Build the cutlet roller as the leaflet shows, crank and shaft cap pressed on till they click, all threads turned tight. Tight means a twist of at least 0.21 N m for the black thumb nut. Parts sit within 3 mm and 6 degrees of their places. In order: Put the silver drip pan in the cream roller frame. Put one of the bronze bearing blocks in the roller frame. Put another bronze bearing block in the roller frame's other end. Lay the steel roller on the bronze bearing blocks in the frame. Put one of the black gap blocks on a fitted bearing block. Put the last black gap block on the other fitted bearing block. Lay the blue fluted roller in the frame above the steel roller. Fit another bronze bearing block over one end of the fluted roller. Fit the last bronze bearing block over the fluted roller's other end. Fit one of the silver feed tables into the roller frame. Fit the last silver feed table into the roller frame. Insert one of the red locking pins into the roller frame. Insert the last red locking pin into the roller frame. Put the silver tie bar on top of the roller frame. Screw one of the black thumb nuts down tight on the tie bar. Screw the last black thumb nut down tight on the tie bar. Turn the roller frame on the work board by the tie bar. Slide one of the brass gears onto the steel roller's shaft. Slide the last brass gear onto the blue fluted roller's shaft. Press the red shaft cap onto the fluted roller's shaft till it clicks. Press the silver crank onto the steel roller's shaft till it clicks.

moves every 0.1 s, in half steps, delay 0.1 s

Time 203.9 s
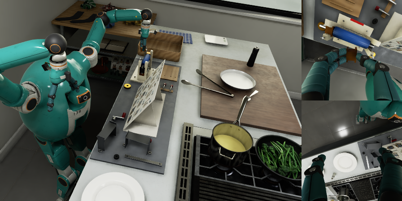C538 R431665455501600501543499590126t500425646i512574647m488574647e362635443 L508705653500600501505501400020t500518645i512481647m488481646e438667669

L509510418497538501500
L506506444498526499500
L502502471498514499500
L502500488
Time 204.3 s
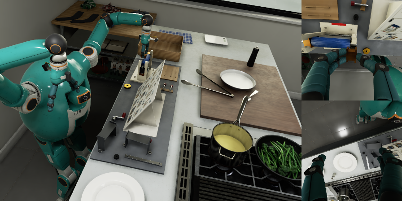C538 R431665454501600501543499590126t500425646i512574647m488574647e362635443 L510707637500600501480501402020t500518645i512481647m488481646e445668668

L501500496
hold
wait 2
L500500500500502500500
hold
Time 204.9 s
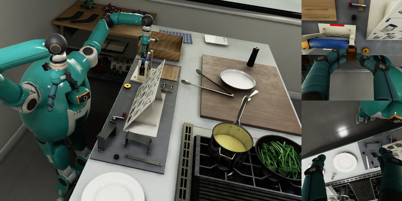C538 R431665455501600501543499590126t500425646i512574647m488574647e362635443 L510707636500600500479500402020t500518645i512481647m488481646e445668667

L500500500500500500500
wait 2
L500502500
L500508500501500498500
L498518499503500497500
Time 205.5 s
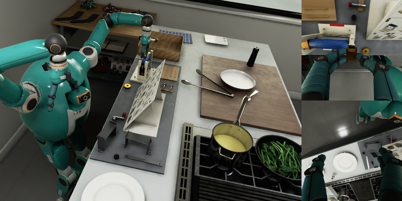C538 R431665455501600501543499590126t500425646i512574647m488574647e362635443 L510707636500600500478500402020t500518645i512481647m488481646e445668667

L498524499
L500524500501498498500
L500522500
L500518500
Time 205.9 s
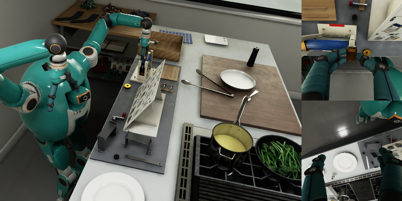C538 R431665455501600501543499590126t500425646i512574647m488574647e362635443 L510712636502600501479502402020t500518645i512481647m488481646e444667668

L500518500
L500522500
L500528500
L500528500
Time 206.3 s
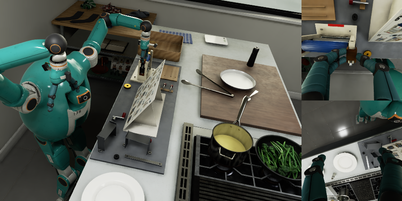C538 R431665455501600501543499590126t500425646i512574647m488574647e362635443 L510716636502600501479502402020t500518645i512481647m488481646e443667668

L500524500
L500516500
L500508500
hold
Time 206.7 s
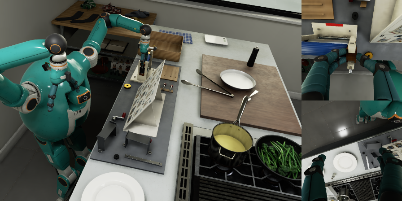C538 R431665455501600501543499590126t500425646i512574647m488574647e362635443 L510721636502600501479502402020t500518645i512481647m488481646e442667668

hold
Lt500491497i500508498m500507498
Lt500499500i500501500m500501500
Lt500501500i500498500m500498500
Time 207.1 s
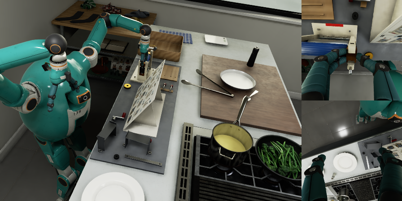C538 R431665454501600501543499590126t500425646i512574647m488574647e362635443 L510721636502600502479502402021t500518646i512481647m488481646e442667668

Lt500502500i500497500m500497500
Lt500503499i500496500m500496500
Lt500506499i500494500m500494500
Li500494500m500493500
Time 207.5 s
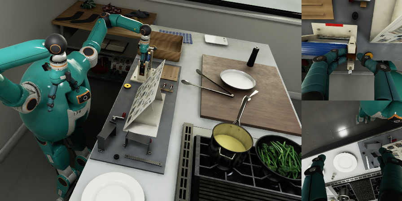C538 R431665454501600501543499590126t500425646i512574647m488574647e362635443 L510722636502600501479502402026t500522645i512479646m488478646e442667668

Li500494500m500494500
Lm500495500
hold
L500496500
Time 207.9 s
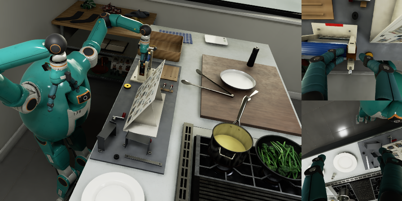C538 R431665454501600501543499590126t500425646i512574647m488574647e362635443 L510722636502600501479502402037t500526645i512474646m488472646e442667668

L500484500m500499501
L500468500i500501500m500503500e506506502
L500452500i500502500m500504500
L500450500m500504500
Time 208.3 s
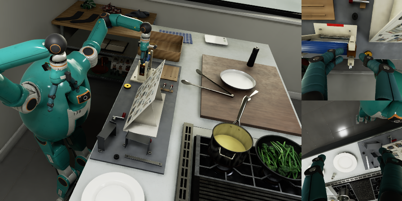C538 R431665455501600501543499590126t500425646i512574647m488574647e362635443 L510717636502600501479502402037t500526645i512473646m488472647e443668668

L500460500
L500476500
L500490500
hold
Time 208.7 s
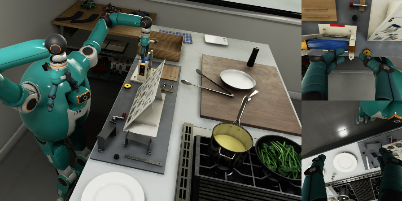C538 R431665454501600501543499590126t500425646i512574647m488574647e362634443 L510709636502600501479502402035t500526645i512474646m488474647e444668668

L501498498
hold
L502500501
hold
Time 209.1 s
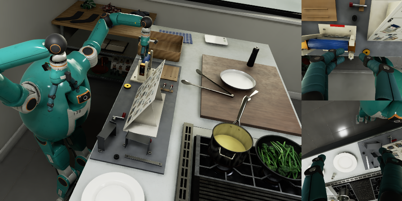C538 R431665455501600501543499590126t500425646i512574647m488574647e362634443 L510709636502600501479502402035t500526645i512474646m488475647e444668668

L500498494500502500500t500509500i500491500m500491500
L499490480500504500500t500518500i500483500m500483500
L500480460500510500500t500524500i500476500m500476500
L500474436500516500500t500525500i500473500m500473500
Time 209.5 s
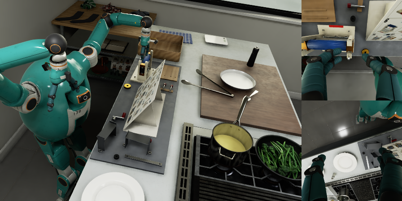C538 R431665455501600501543499590126t500425646i512574647m488574647e362634443 L510708634502600501477502403057t500538645i512464647m488464647e445668668

L500470413499524502500t500528500i500476500m500472499
L499466393501532503500t500523501i500478501m500478500
L499468393501534503500
L500476415500526500500i500490499m500491499
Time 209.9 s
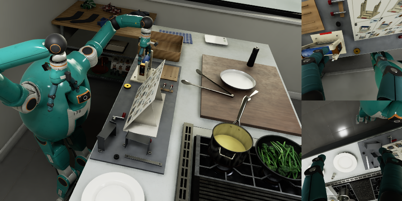C538 R431665455501600501543499590126t500425646i512574647m488574647e362634444 L510701614502600502458502409121t500570646i512433648m488432647e458669664

L500482432498520499500t500505499
L499484440497520501500t500502499
L500482425499524502500m500499500
L499474399499532502500e577492430
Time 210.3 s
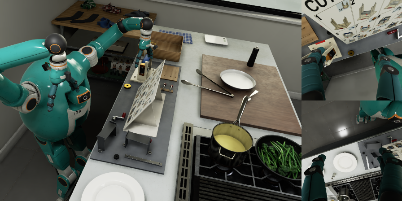C538 R431665455501600500543499590126t500425646i512574647m488574647e361634444 L509696599502600501443502418126t500575646i512427647m488426646e472670656

L499470380499538502500e579482412
L500466374500538500500e570472402
L499466376500538500500e560470396
L496466377499540502500e541456396
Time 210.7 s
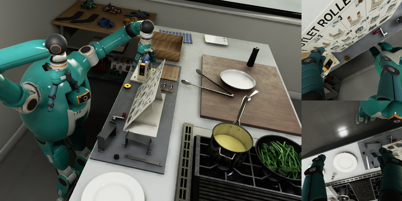C538 R431665454501600501543499590126t500425646i512574647m488574647e362635443 L509690573501600501423502437126t500575646i512426646m488426646e488667638

L498472378499540502500e521442397
L499474376500538500500e506436396
L499476376498538499500e491432397
L499484376497540501500e493452393
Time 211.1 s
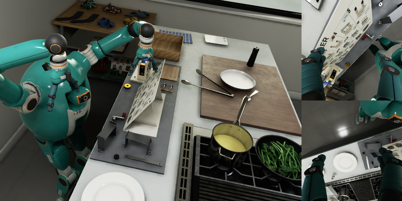C538 R431665455501600500543499590126t500425646i512574647m488574647e362635443 L509683546500600502408501462126t500575646i512426646m488426646e494655615

L499492376498540499500e491466386
L500500372500540500500e489482379
L498502371498540499500e488498376
L500512374497540501500e487514374
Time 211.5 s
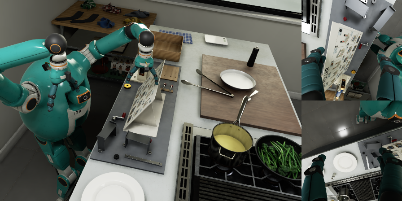C538 R431665455501600500543499590126t500425646i512574647m488574647e361634444 L509681519500600501400500491126t500575646i512426646m488426646e491647589

L499524382497538501500
L499544397498534499500
L500566415498528499500
L499588434498522499500
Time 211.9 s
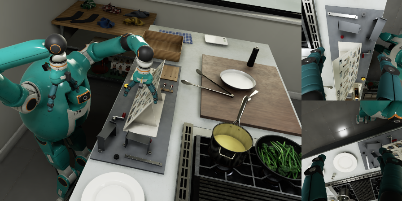C538 R431665454501600501543499590126t500425646i512574647m488574647e362634444 L508688494500600501402500518126t500575646i512426646m488426646e488652563

L501606451498516499500
L500616464498510499500
L500616472499506502500
L498604478499504502500
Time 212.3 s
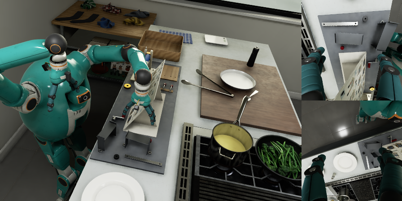C538 R431665455501600501543499590126t500425646i512574647m488574647e362634443 L508711484500600501404500529126t500575646i512426646m488426646e490663555

L498580482
L500552489
L500530494
hold
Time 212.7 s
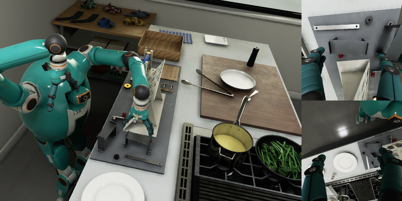C538 R431665454501600501543499590126t500425646i512574647m488574647e362635443 L508726480499600501405499530126t500575646i512426646m488426646e492672553

L500504500
hold
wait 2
L503502499498502499500
L506508500
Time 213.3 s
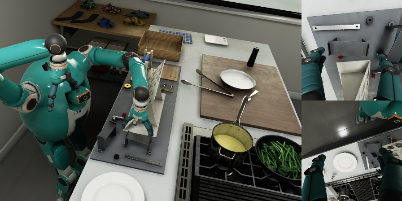C538 R431665455501600501543499590126t500425646i512574647m488574647e362635443 L508727480499600500405499530126t500575646i512426646m488426646e492673552

L508514501499500497500
L510520502499500497500
L508522501
L504522500
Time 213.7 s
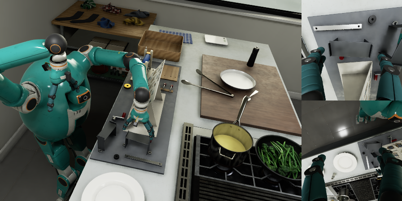C538 R431665455501600501543499590126t500425646i512574647m488574647e362635443 L510730480501600499405501531126t500575646i512426646m488426646e493674553

L501522498e502502501
L500522500e504502501
L500516500e503504503
L500508500e501504503
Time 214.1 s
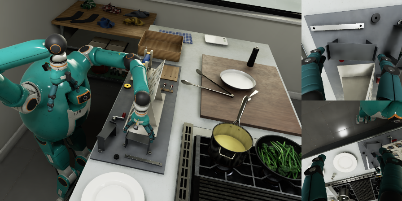C538 R431665454501600501543499590126t500425646i512574647m488574647e362635443 L510735480501600499405501531126t500575646i512426646m488426646e494676553

Le499502502
hold
hold
L500502500t500496500i500505500m500505500
Lt500495500
